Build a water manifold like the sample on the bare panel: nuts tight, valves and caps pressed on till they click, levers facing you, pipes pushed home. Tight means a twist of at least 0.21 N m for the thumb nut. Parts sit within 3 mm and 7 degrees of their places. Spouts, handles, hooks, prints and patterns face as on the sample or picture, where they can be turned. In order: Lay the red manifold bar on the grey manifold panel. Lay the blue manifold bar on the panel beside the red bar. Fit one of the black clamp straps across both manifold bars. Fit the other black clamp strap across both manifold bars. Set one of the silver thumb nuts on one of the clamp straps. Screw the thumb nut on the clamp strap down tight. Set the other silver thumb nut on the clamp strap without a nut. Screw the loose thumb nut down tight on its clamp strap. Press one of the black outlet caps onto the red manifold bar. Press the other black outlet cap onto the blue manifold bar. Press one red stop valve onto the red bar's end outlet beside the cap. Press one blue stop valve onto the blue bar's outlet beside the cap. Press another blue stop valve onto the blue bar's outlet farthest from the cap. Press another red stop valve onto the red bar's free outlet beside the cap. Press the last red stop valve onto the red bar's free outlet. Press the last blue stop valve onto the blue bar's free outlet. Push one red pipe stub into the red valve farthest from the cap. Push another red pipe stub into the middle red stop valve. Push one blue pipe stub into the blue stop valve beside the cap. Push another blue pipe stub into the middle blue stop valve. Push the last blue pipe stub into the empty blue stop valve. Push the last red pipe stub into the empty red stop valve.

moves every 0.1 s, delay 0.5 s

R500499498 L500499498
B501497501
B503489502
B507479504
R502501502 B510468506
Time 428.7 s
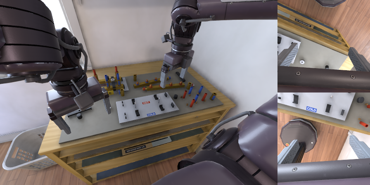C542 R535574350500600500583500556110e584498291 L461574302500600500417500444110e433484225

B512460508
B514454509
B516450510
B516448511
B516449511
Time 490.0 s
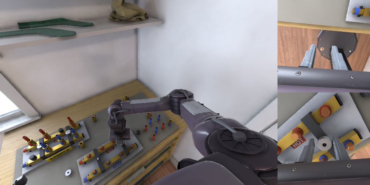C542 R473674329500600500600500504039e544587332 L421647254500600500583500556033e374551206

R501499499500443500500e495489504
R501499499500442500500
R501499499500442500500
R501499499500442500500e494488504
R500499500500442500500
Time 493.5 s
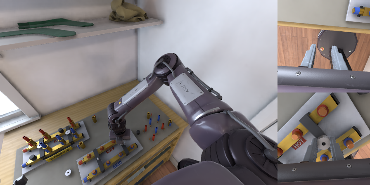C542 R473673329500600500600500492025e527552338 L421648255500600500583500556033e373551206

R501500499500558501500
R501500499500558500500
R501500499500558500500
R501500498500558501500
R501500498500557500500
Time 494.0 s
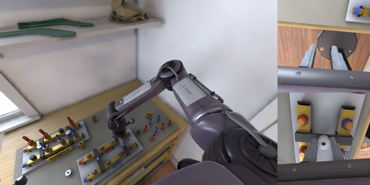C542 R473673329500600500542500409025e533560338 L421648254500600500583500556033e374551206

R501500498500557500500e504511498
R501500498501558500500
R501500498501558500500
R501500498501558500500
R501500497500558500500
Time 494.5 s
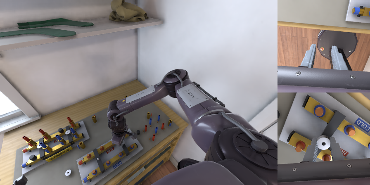C542 R473673329500600500438500422025e538569337 L421647254500600500583500556033e373551205

R500500497500558500500e502511497
R500500497500557500500
R500500497500558500500
R500500498500558500500
R500500498501558500500e499505498
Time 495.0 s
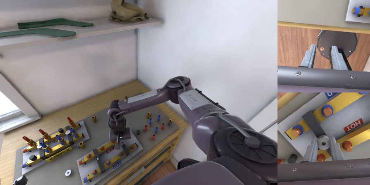C542 R473674329500600500402500521025e541575336 L421648254500600500583500556033e373551206

R500500498501558500500e496500500
R499500498500558500500
R499500498500558500500e497500500
R499500498501558500500e496498501
R499500499500557500500e497497501
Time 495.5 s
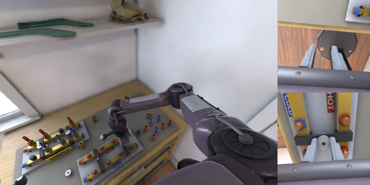C542 R473674329500600500465500594025e543580334 L421648254500600500583500556033e373551206

R500500499500557500500
R500500499501549500500
R500500499501538500500e499506498
R500500499500532500500
R500500499500528500500e502517493
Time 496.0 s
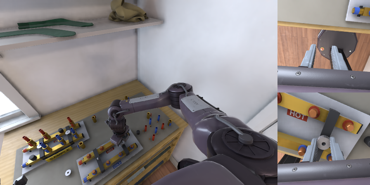C542 R473674329500600500568500574025e542580335 L421647255500600500583500556033e373551206

R500500499501517500500
Re500509496
hold
R500500499500500500500
hold
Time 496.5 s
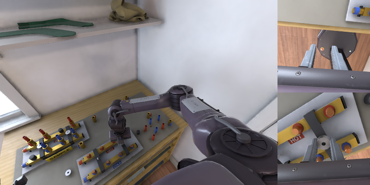C542 R473673329500600500600500509025e544585333 L421647255500600500583500556033e373551206

R500500499500500500514
hold
hold
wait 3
R502499500500496500500
R502499500500475500500e496489505
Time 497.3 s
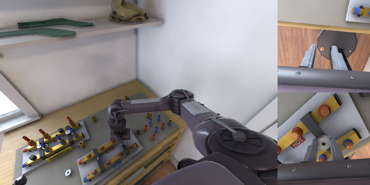C542 R473673329500600500600500504025e544587332 L421647255500600500583500556033e373551206

R501499499500453500500
R500499500500444500500e494485506
R501499499500443500500
R501499500500443500500
R501499499500442500500
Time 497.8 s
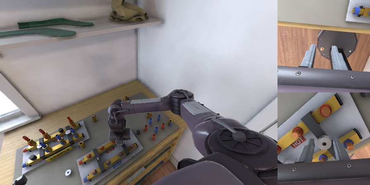C542 R473674329500600500599500511039e544585332 L421647255500600500583500556033e373551206

R500499499500442500500e494489504
R501499499500442500500
R501499500500442500500
R501499500500442500500e494486504
R501500499500442500500
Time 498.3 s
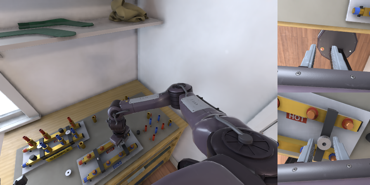C542 R473674329500600500528500596039e542579335 L421648255500600500583500556033e373551206

R501499499500442500500
R501499499500443500500
R500499500500443500500
R501500499500442500500
R501500499500442500500
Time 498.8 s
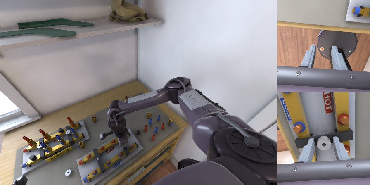C542 R473674329500600500426500567039e539572337 L421647254500600500583500556033e373551206

R501499500500443500500
R500499500500443500500
R501499499500442500500
R501499499500442500500e488485500
R501499499500442500500
